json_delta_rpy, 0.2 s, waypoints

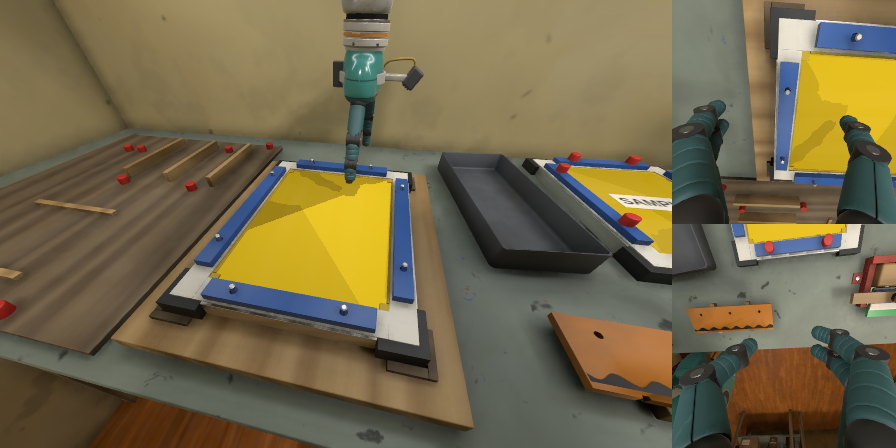R 334 -428 203, 0 0 -100, 1 -100 0, 60, tips 0 -39 145, 12 38 146, -12 38 146. L 573 58 78, 1 2 -100, -100 -1 -1, 126, tips 0 73 146, 12 -71 147, -12 -72 147. Base. Head 12 41. Camera 191 17 247, 74 15 -66, 20 -98 0

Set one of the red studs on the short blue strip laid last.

{"right": {"position": {"x": 0.0, "y": -0.3, "z": -0.1}, "thumb": {"thumb_x": 0.0, "thumb_y": -0.3, "thumb_z": 0.0}, "index": {"index_x": 0.0, "index_y": -0.1, "index_z": 0.3}, "middle": {"middle_x": 0.0, "middle_y": -0.1, "middle_z": 0.3}}, "left": {"position": {"x": -4.0, "y": 19.6, "z": 10.0}, "rotation": {"roll": 0.5, "pitch": 0.1, "yaw": 0.3}, "grip": 0.83, "thumb": {"thumb_x": 0.0, "thumb_y": -11.1, "thumb_z": -0.3}, "index": {"index_x": 0.0, "index_y": 12.1, "index_z": -0.5}, "middle": {"middle_x": 0.0, "middle_y": 11.6, "middle_z": -0.5}}, "base": {"forward": -0.3, "left": -0.6, "turn_left": 0.0}, "head": {"pan": 0.1, "tilt": -1.0}}
